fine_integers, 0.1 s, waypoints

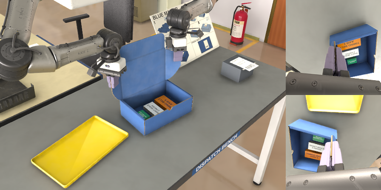R 315 -125 1007, 4 0 -100, -90 -44 -4, 2. L 327 197 1008, 4 0 -100, 86 -51 4, 2. Base. Camera 1162 -639 1648, -65 50 -58, 62 78 -2
31513,-12494,100725,-26437,16554,-500,186,32706,19713,100768,27082,15476,534,186,0,0,0

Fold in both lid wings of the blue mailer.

33850,-11156,100725,-29421,10738,-123,0,34665,18160,100768,29892,9615,130,48,-53,-11,1
